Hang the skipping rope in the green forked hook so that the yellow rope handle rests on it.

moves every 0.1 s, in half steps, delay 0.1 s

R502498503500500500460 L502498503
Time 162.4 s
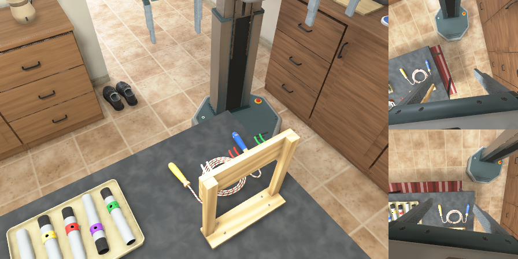C549 R484624447500600500593500536128e416585491 L595614450500600500593500536128e669558492

R502508499502510499460
R502522489502524496460
R502542479504544492461
R501558470505558489500
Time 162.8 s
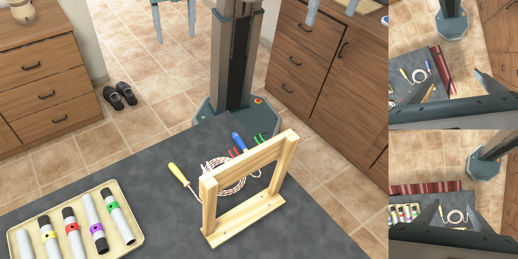C549 R484626446501600501595499530072e416585491 L595614450500600500593500536128e669558492

R500568463506570488500
R501574457506578488500
R500578456505582487500
R502580454505582487500
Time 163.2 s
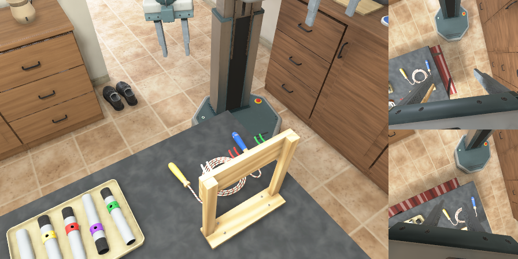C549 R484637440508600503599492493056e416590491 L595614450500600500593500536128e669558492

R501580453507582485500
R501580453507584485500
R499578451507584485500
R499580451505584487500
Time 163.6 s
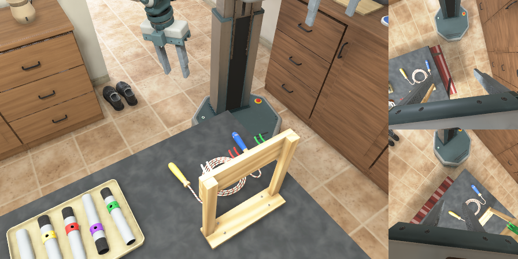C549 R484648433516599502588487455056e415594492 L595614450500600500593500536128e669558492

R498580450505584487500
R498580450505582487500
R497578448507582485500
R497578448507582485500
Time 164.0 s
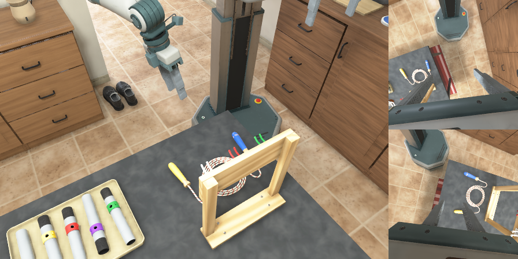C549 R484663424523597497554484418056e415597493 L595614450500600500593500536128e669558492

R496578446507584485500
R496578446505584487500e508494484
R496578446505584487500e509500479 Le498504497
R495578445505584487500e513502473
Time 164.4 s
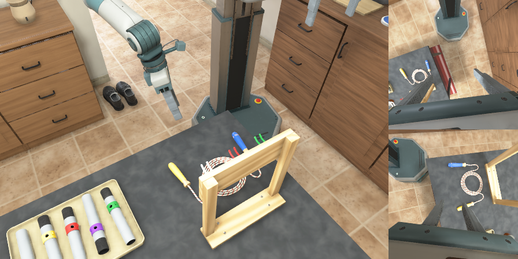C549 R483675416528596489512486402056e415596491 L595614450500600500593500536128e669558492

R494580443507586485500e517506468 Le498504497
R493588439506592484500
R493588439506592484500
R492586441506588484500
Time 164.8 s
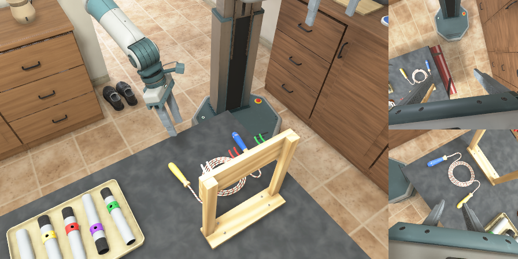C549 R482687407528594481470490405056e417596488 L595614450500600500593500536128e669558492

R493572449505576487500
R493560456505566489500
R494554460503556490500 L501498504
R493552463503550490500
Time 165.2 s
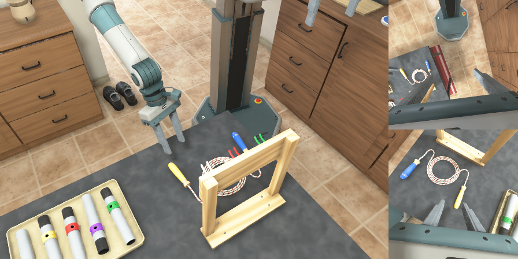C549 R480698400525593474437496422056e421597481 L595614450500600500593500536128e669558492

R493550463501536494500
R494546465500524497500
R496536474
R498522484
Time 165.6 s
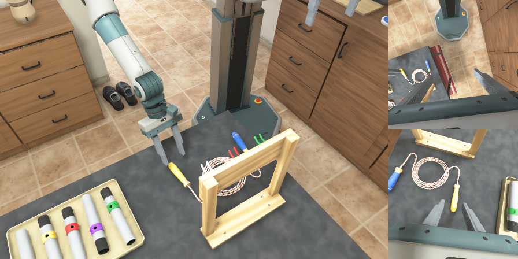C549 R479706393523593471421500438056e425599475 L595614450500600500593500536128e669558492

hold
hold
hold
hold
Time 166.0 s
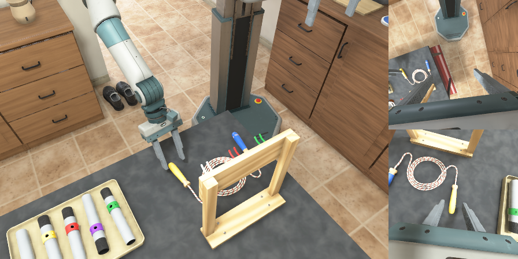C549 R479709391522593470420500440056e427599473 L595614450500600500593500536128e669558492

hold
hold
R502496503
R504494505
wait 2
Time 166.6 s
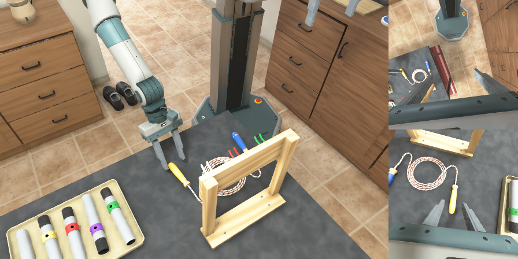C549 R479709391522593470420500440056e427599473 L595614450500600500593500536128e669558492

hold
R501498502
R504516499
R506534495
R509548491502500499500
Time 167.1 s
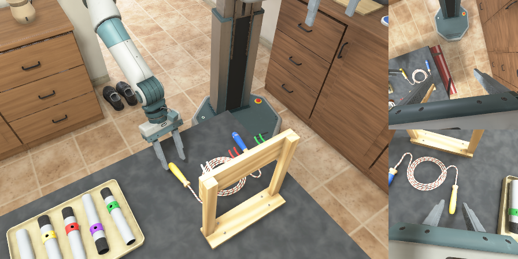C549 R479710391522593470420500440056e427600473 L595614450500600500593500536128e669558492

R507552490
R509546491
R508538494
R505524496
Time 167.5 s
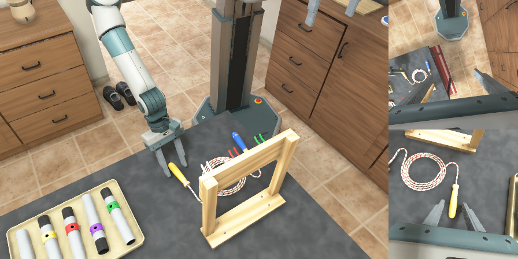C549 R481718389523593471420501440056e431602468 L595614450500600500593500536128e669558492

R503512500
hold
hold
hold
R501496502500500500460
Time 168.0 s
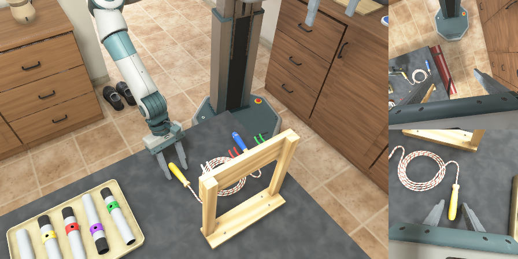C549 R481721389523593471420501440056e433604466 L595614450500600500593500536128e669558492

R501496502500500500460
R502496503500500500460
R502498503498500501490
R502498503498500501490
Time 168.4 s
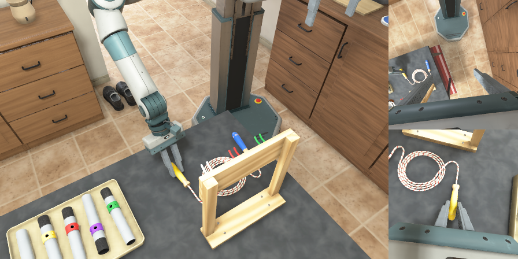C549 R481721389523593471420501440023e433604466 L595614450500600500593500536128e669558492

R502496503500500500490
hold
hold
hold
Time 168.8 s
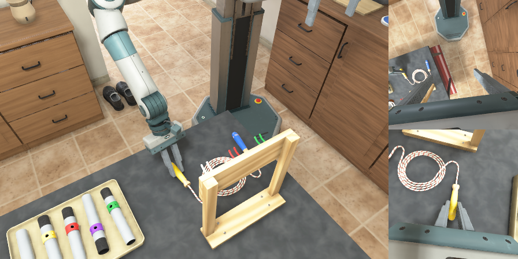C549 R481721389523593471420500440023e433604466 L595614450500600500593500536128e669558492

hold
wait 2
R510474507507510493500
R522450514516522484500
R536426519529536475500
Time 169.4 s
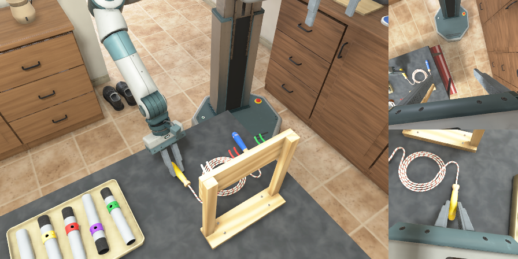C549 R482719389524593472419503442023e433604466 L595614450500600500593500536128e669558492

R546412523537548469500
R555404525542554462500
R562400524545558460500
R564398523548560458500
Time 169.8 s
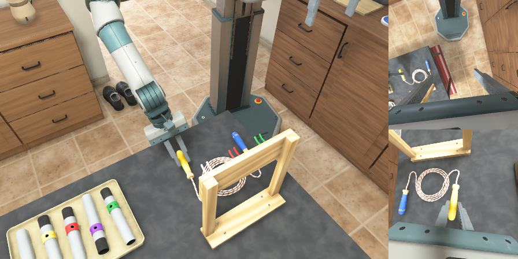C549 R488707392533593482409526466023e430601469 L595614450500600500593500536128e669558492

R566394519548560458500
R566394519548560458500
R566394517548560458500
R567394514547560456500
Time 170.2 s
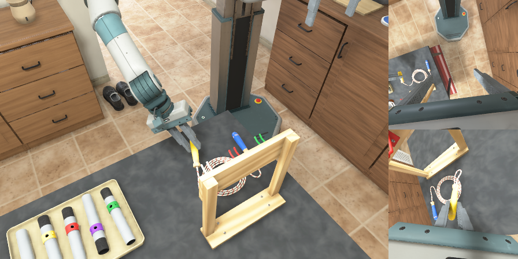C549 R498691395549587491413550506023e429598470 L595614450500600500593500536128e669558492

R567394511547560456500
R565396508547560456500
R563396506548560458500e490490510
R562398504548560458500e489490513
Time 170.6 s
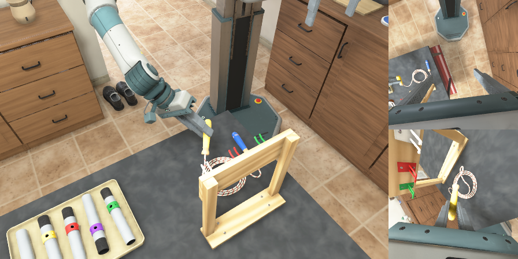C549 R508675396565575493435561546023e427597472 L595614450500600500593500536128e669558492

R561402503548562458500e486492515
R559404500547562456500e484496522
R556406496547562456500e484498522
R554410493547560456500e485498521
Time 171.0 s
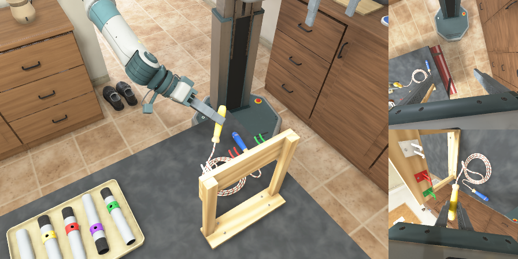C549 R517660396578561487469555578023e425596476 L595614450500600500593500536128e669558492

R553412491548560458500e487498519
R551420488547558459500e489496515
R549428487544556461500e493496510
R546438485540552464500e496494505 Le496502498
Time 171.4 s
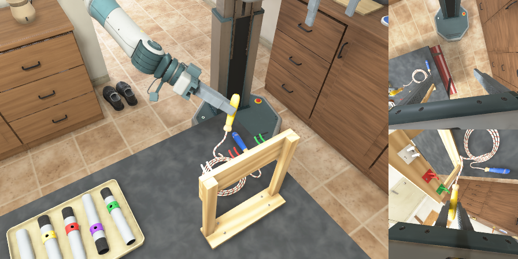C549 R525648394584548475508535593023e422595479 L595614450500600500593500536128e669558492

R543448484535548467500e504492499
R540458484531542471500
R538466485527536473500
R539474486522528479500
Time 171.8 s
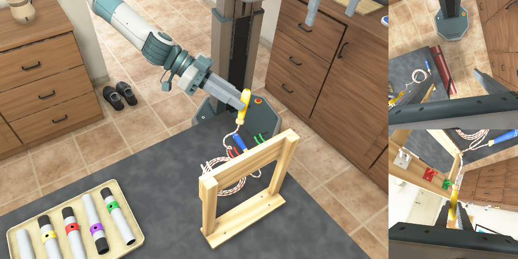C549 R531641391584540463533516593023e422594480 L595614450500600500593500536128e669558492

R539480486517522486500
R530486491510514490500
hold
R508494501
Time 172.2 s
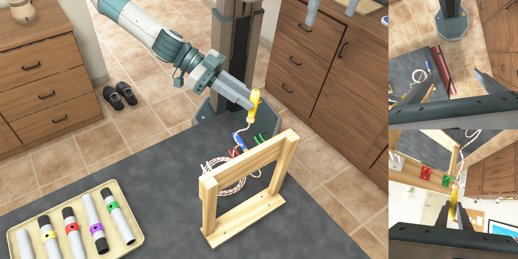C549 R537638389582537456546502589023e424592477 L595614450500600500593500536128e669558492

hold
hold
hold
hold
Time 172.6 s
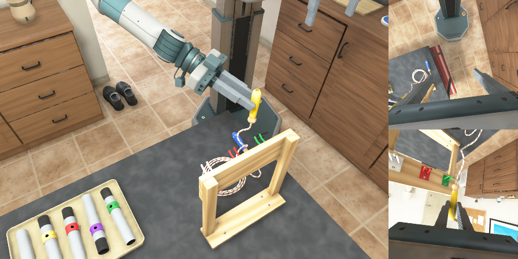C549 R537638388582536455548501588023e424592477 L595614450500600500593500536128e669558492

hold
hold
R505510496
R511522487501500502500
R518532477
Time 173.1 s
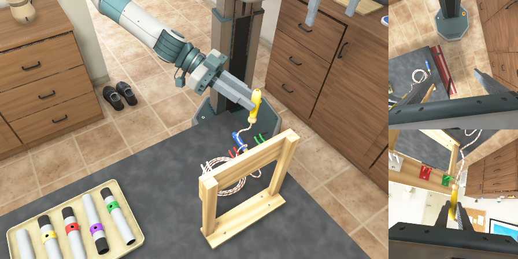C549 R538638388582536455548501588023e424592477 L595614450500600500593500536128e669558492

R525532467503500500500
R528524460
R528512457
R528504460
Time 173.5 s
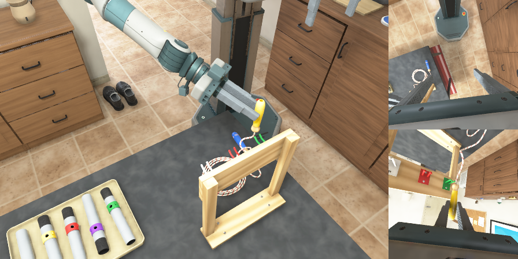C549 R540643384582537456547500588023e428594471 L595614450500600500593500536128e669558492

R526502464
R520508473
R516514481
R507518490
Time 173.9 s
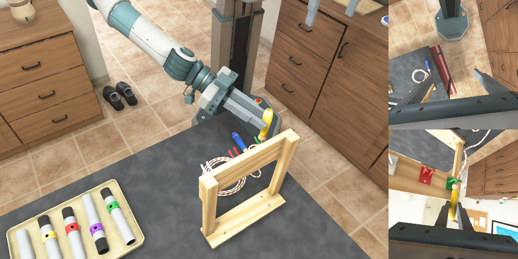C549 R545644377582537456547499588023e433595466 L595614450500600500593500536128e669558492

R505514496
R501510502
hold
hold
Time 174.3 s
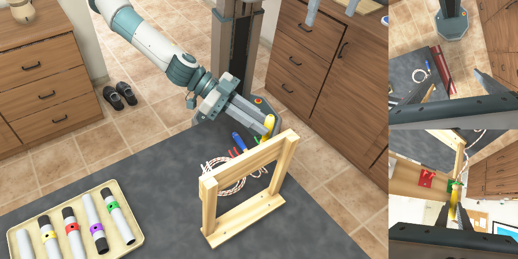C549 R545647375582537456547500588023e434597464 L595614450500600500593500536128e669558492

hold
hold
hold
hold
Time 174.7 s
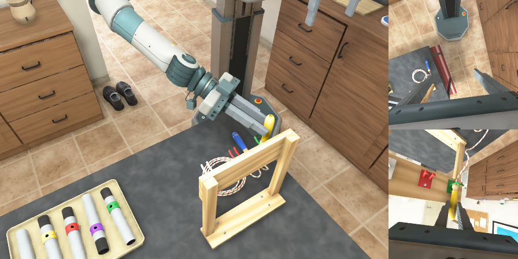C549 R545647375582537456548500588023e434597464 L595614450500600500593500536128e669558492

hold
hold
hold
hold
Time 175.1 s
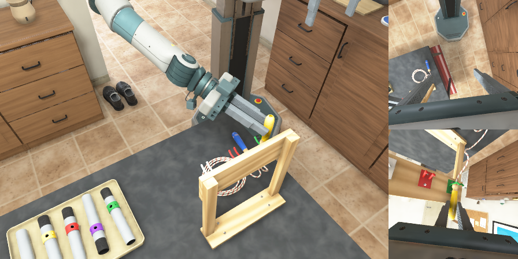C549 R545647375582537456548500588023e434597464 L595614450500600500593500536128e669558492

R502500503501500502524
hold
hold
hold
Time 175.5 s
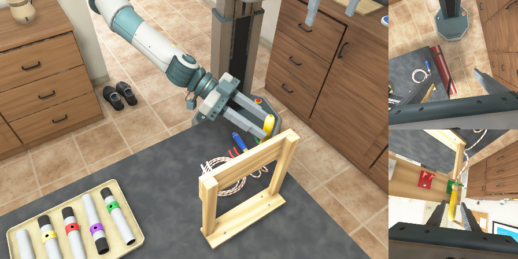C549 R545648375582537456548499588047e434597464 L595614450500600500593500536128e669558492

hold
R491490509
R476480518
R457468529
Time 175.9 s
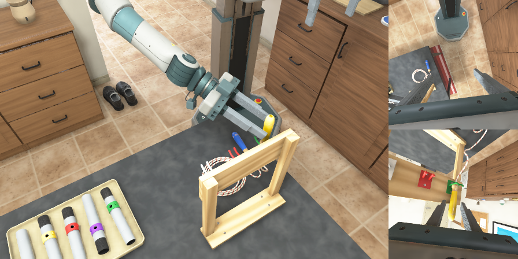C549 R545647376582537456548499588047e434597464 L595614450500600500593500536128e669558492

R440458540
R432454546
R432452549
R436456548
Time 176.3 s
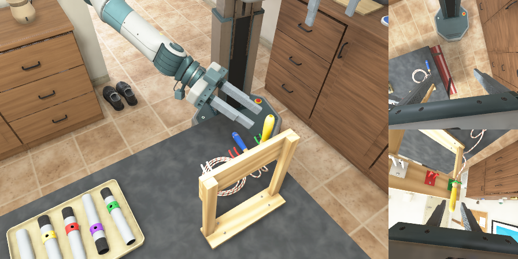C549 R536642381582537456548499588047e428594472 L595614450500600500593500536128e669558492

R443460544
R451466538
R460470534
R473478524
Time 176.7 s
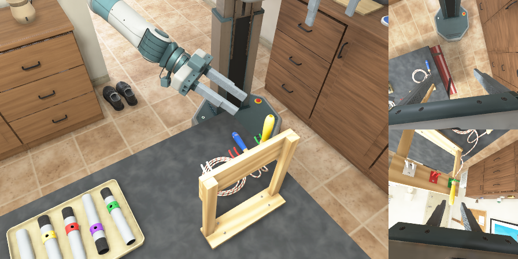C549 R527636387582537456548499588047e421594482 L595614450500600500593500536128e669558492

R484486516
hold
hold
hold
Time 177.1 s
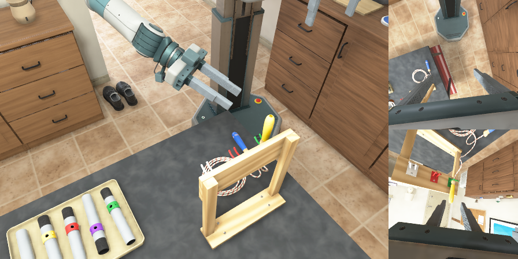C549 R524634389582537456548499588047e418595486 L595614450500600500593500536128e669558492

hold
hold
hold
hold
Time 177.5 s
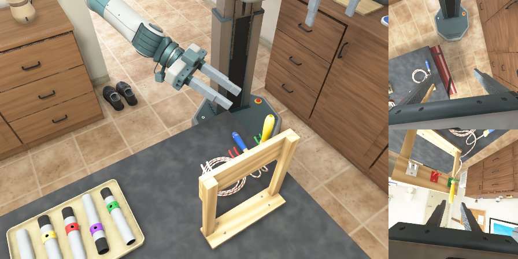C549 R524634389582537456548499588047e418595486 L595614450500600500593500536128e669558492

R502496503
hold
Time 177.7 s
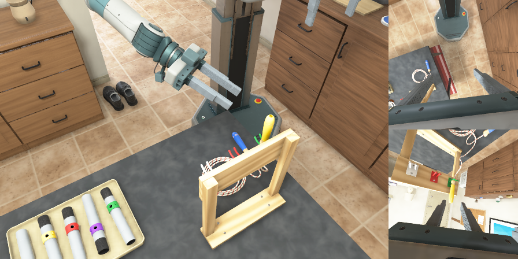C549 R524634389582537456548499588047e418595486 L595614450500600500593500536128e669558492

hold
hold
hold
hold
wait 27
done
